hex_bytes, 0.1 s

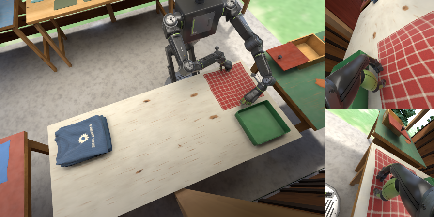R 476 1123 894, 0 100 1, 100 0 7, 28, tips 14 25 124, 23 68 125, 7 68 125, -10 41 66, -21 39 59. L 581 1123 586, 1 100 0, 82 -1 58, 27, tips 15 -26 124, 24 -67 125, 6 -68 125, -10 -40 66, -22 -39 60. Base. Camera 1138, -4 90 43, 100 4 0

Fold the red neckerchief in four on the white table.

800800800800800800DD380480B7F28007F080080080080080080080080C8027F17FF804800800800800AC780480F8048008008008017EE7F6800800800800800800800800800
